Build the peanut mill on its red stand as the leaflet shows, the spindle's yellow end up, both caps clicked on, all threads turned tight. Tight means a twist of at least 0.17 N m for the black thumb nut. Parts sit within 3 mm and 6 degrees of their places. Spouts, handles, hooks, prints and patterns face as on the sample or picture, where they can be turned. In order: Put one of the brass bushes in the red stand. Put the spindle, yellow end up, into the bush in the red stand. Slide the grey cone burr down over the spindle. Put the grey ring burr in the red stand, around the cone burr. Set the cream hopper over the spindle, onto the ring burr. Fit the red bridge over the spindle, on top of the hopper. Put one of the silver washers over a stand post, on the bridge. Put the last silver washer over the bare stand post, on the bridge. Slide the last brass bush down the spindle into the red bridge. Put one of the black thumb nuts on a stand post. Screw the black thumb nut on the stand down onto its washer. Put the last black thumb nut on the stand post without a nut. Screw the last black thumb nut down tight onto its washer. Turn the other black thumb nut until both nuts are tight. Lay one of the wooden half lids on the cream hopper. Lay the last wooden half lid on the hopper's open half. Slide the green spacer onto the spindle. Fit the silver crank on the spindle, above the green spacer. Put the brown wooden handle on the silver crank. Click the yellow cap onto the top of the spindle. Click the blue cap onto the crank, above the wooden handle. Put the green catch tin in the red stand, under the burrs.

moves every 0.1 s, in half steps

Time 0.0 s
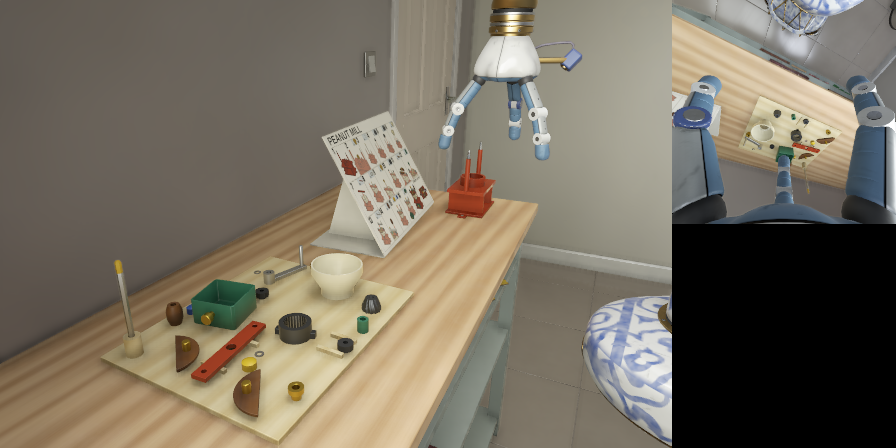C521 R559538434500600500443500418142t500418647i571541647m429541647e637477406

hold
R500496500t500506500i495497500m505497500
R500492500t500512500i490494500m510494500
R500492500t500511500i490494500m510494500
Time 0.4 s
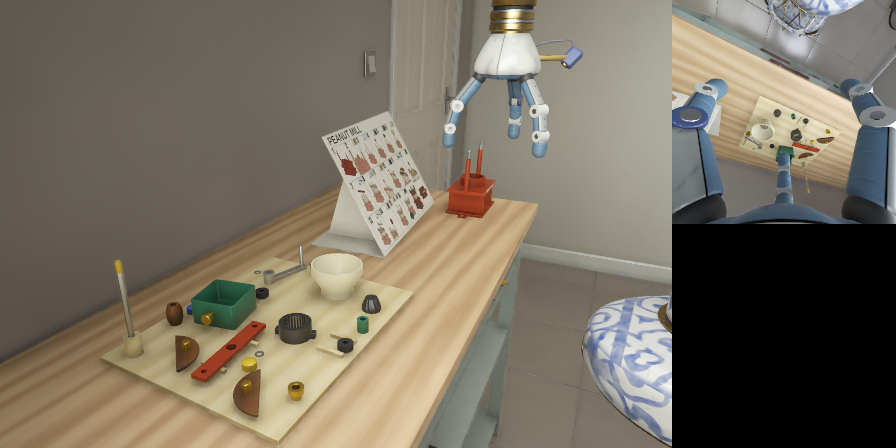C521 R559537434500600500443500418129t500427647i563536647m437536647e637477406

Rt500509499i491495499m509495499
Rt500506500i491495500m509495500
Rt500505500i490495500m510495500
Rt500506500i490494500m510494500
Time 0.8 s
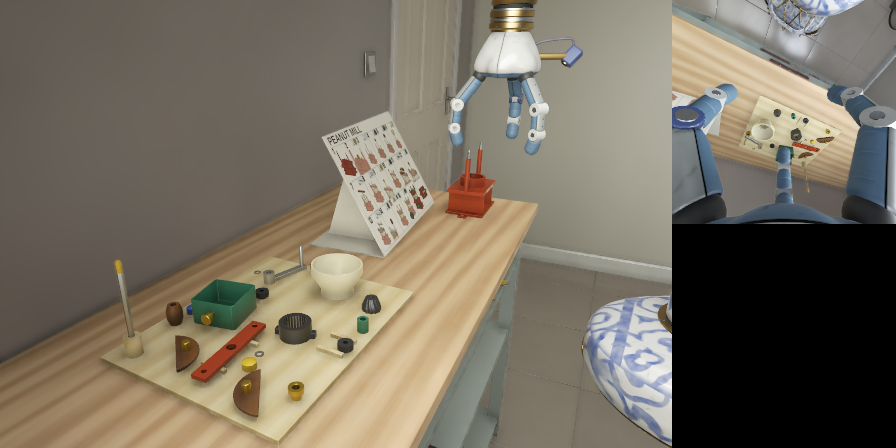C521 R559537434500600500443500418106t500436647i552530647m448530647e637477406

R500494500t500507500i490494500m510494500
R500480500t500508500i490494500m510494500e500482500
R500464500t500508500i490494500m510494500e500464500
R502454501t500508500i490494500m510494500e500456500
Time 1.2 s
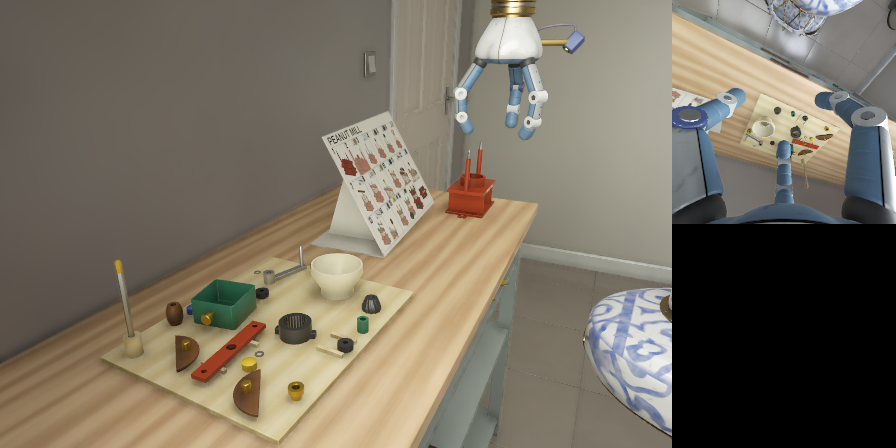C521 R559531434500600500443500418081t500446647i540523647m460523647e637473406

R502454501t500508500i490494500m510494500e500458500
R500458500t500508500i489494500m511494500e500458500
R500472500t500511500i489494500m511494500e500462500
Rt500512500i489494500m511494500
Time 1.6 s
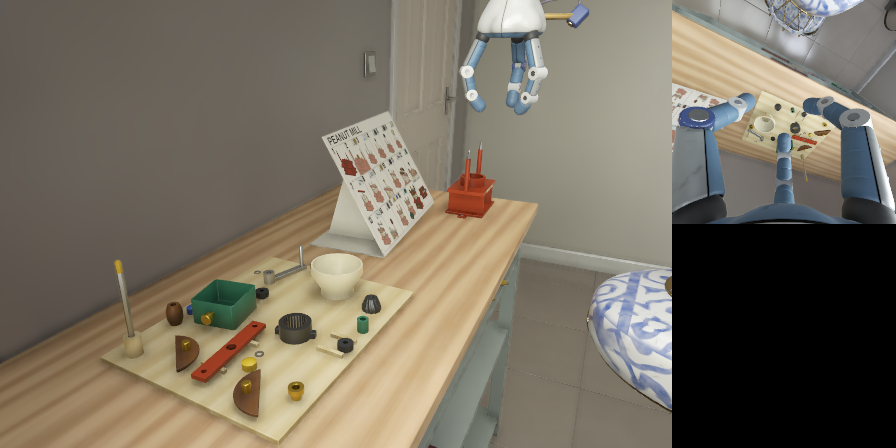C521 R559524434500600500443500418054t500457647i527516647m473516647e637464406

Rt500512500i495497500m505497500
Rt500512500i496497500m504497500
Rt500512500
Rt500505498i491495496m509495496
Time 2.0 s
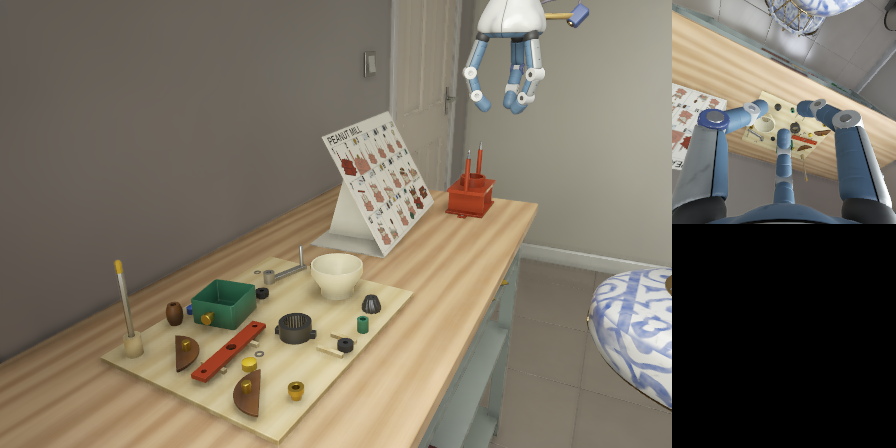C521 R559524434500600500443500418036t500473647i522512647m478512647e637464406

Rt500514494i480488490m520488490
Rt500502500i499499500m501499500 B502500500
Rt500508498i495497498m505497498 B507498502
Rt500496503i511507505m489507505 B515496504
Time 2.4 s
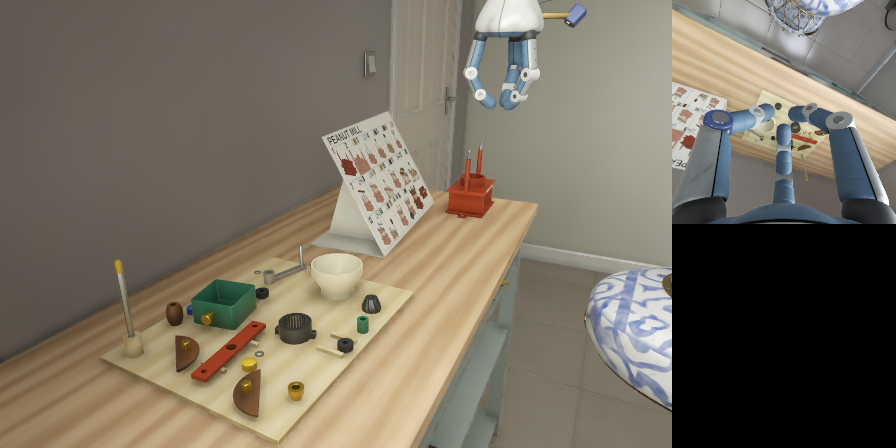C521 R558524434500600500444500417016t500480644i512507643m488507643e636464407

B523495507
B531494508
B536492510
B540491511
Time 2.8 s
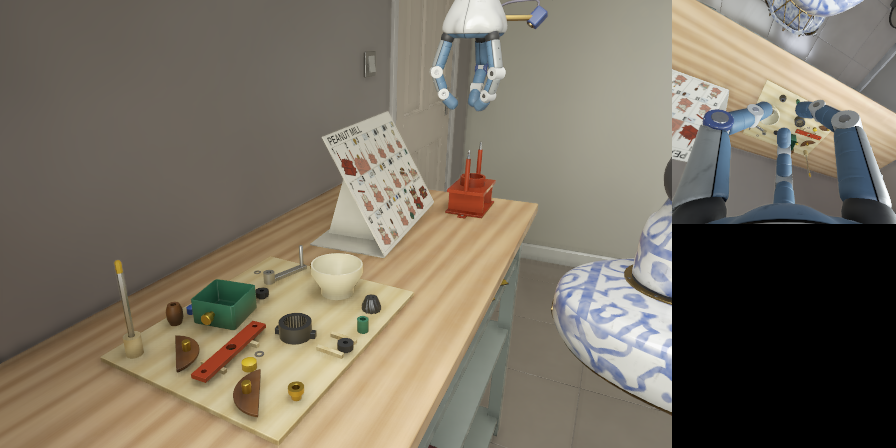C521 R547524443500600500446500416032t500476646i521512647m479512647e627464416

B542491511
B542491511
B540491511
B538492511
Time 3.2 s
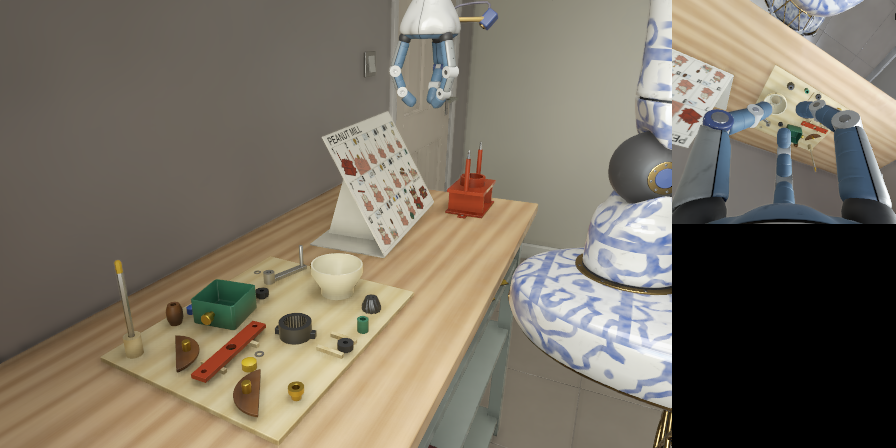C521 R533524453500600500449500414032t500476647i521512647m479512647e613464428

B533493509
B526494507
B519495505
B510498503
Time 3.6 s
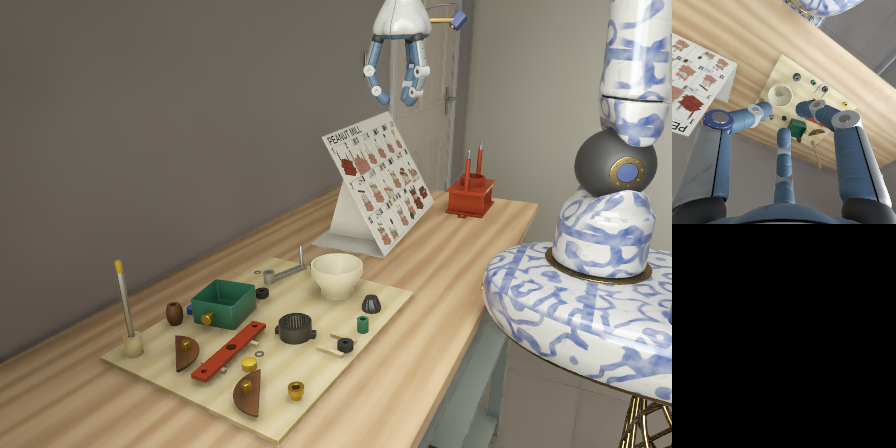C521 R524524459500600500451500413032t500476647i521512647m479512647e604464437

hold
hold
hold
hold
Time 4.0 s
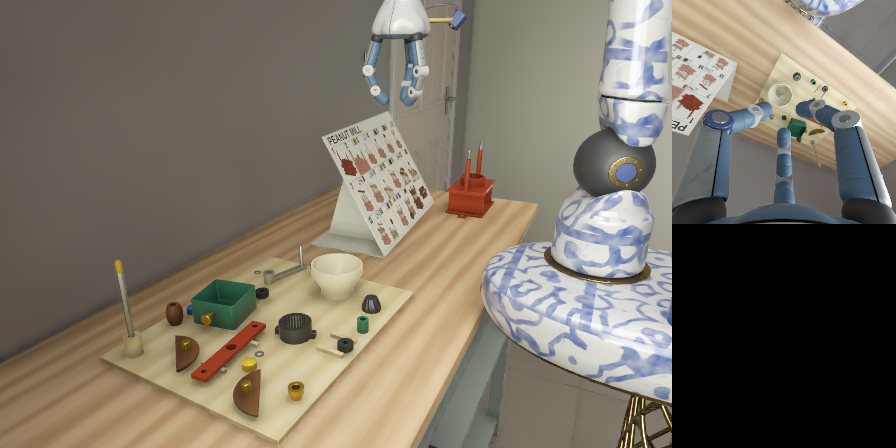C521 R524524458500600500451500413032t500476647i521512647m479512647e603464437

hold
hold
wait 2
R498502499
R484508492500504500500
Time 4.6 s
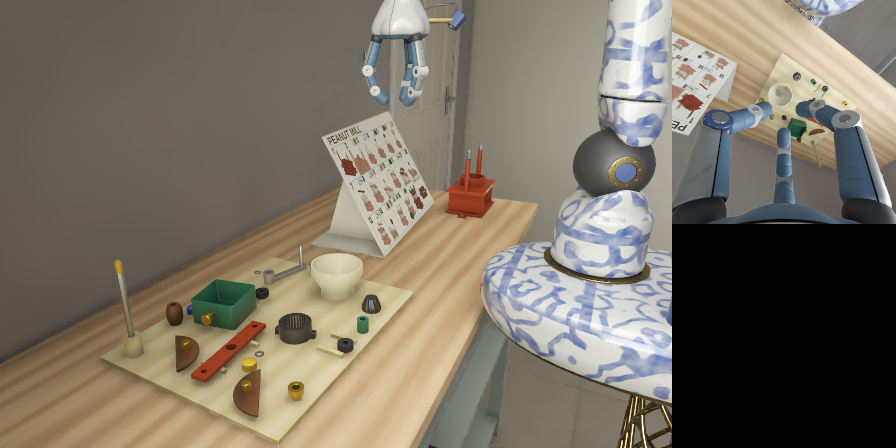C521 R524524458500600500451500413032t500476647i521512647m479512647e603464437

R458524480500512500500
R429544463502520501500
R405566439502526501500
R390588416502534501500
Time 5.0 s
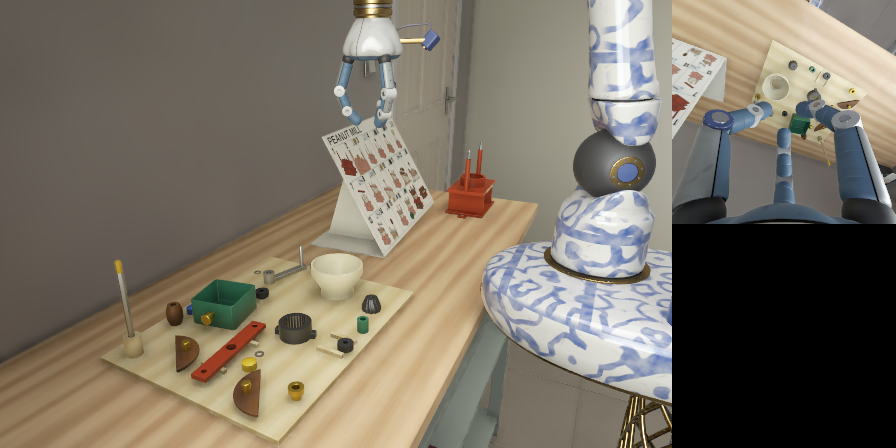C521 R509533450500600501439501421032t500476647i521512647m479512647e590465438

R387610392501538503500e388532475
R389628367500542504500
R407640348500544504500
R429648341499542504500
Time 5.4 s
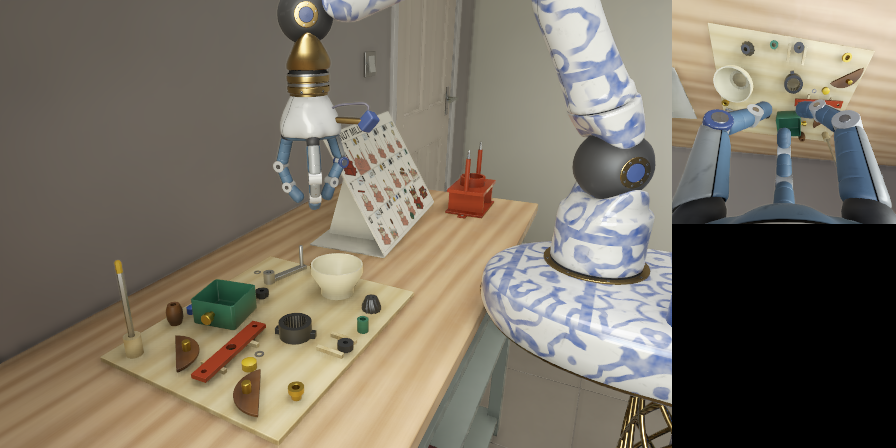C521 R486561422501600502418502444033t500476647i521512647m479512647e564475430

R455644347498538506500
R475632361496536505500
R492610384497530503500
R501586413497522503500e469542458
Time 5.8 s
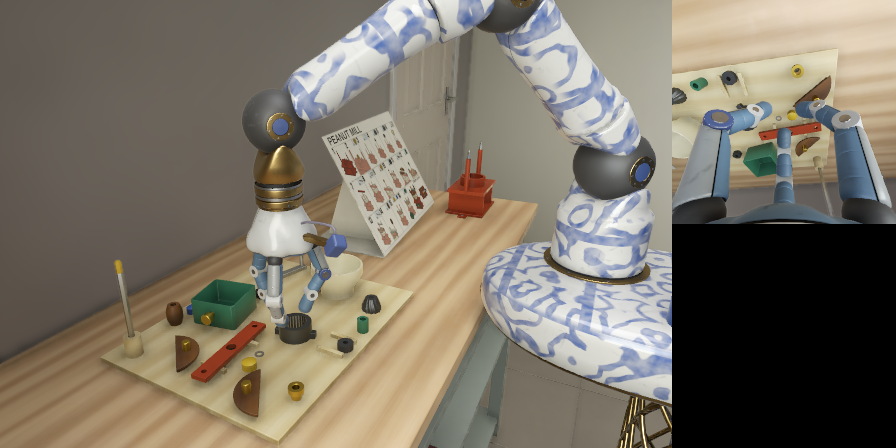C521 R480589393501600501406501467033t500476647i521512647m479512647e549489415

R503552446497514503500
R504522478
hold
hold
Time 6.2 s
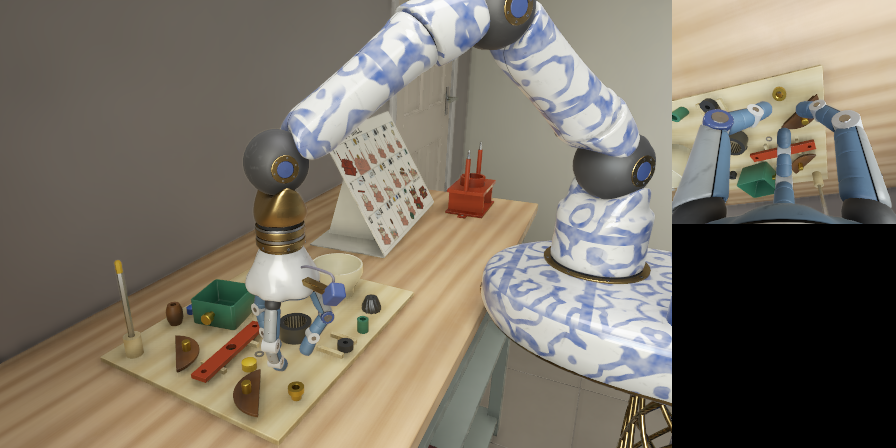C521 R480597385500600500404500473033t500476647i521512647m479512647e547493411

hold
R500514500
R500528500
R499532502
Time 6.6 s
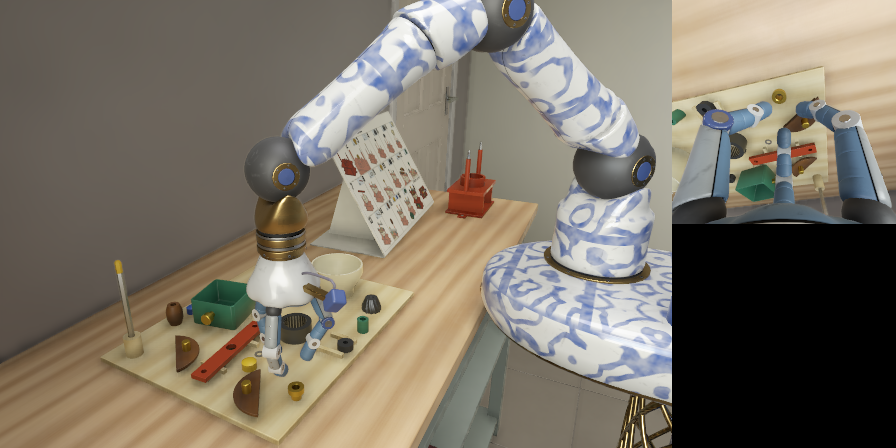C521 R480600385500600500404500473033t500476647i521512647m479512647e546494411

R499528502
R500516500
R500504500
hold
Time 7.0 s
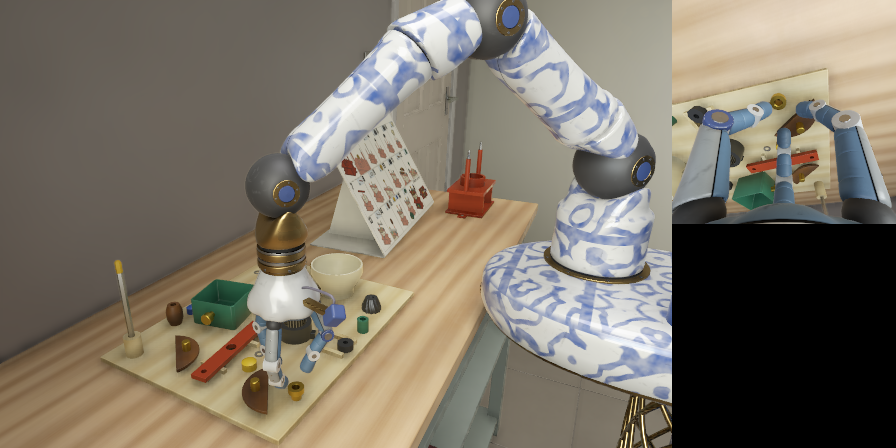C521 R480604385499600500404499473033t500476647i521512647m479512647e544496411

hold
R500500500
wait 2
R507508503
R514520503498502499500
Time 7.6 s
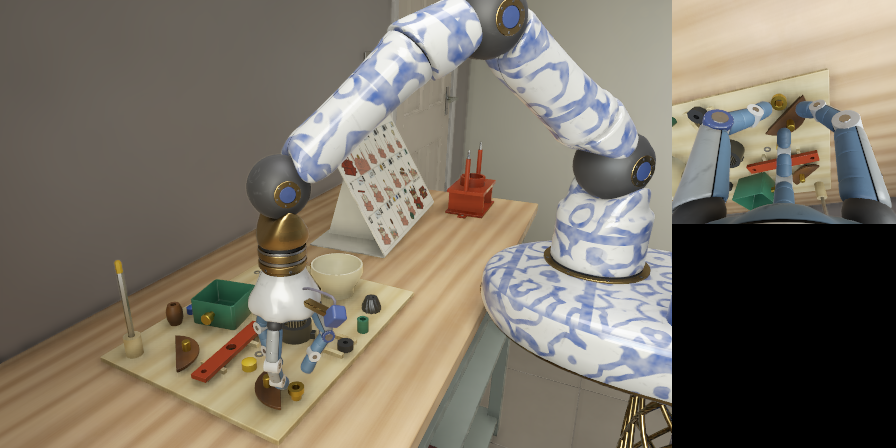C521 R481605386499600500404500473033t500476647i521512647m479512647e544496411

R512530502
R506536502500500500500
R502530501
R500518500
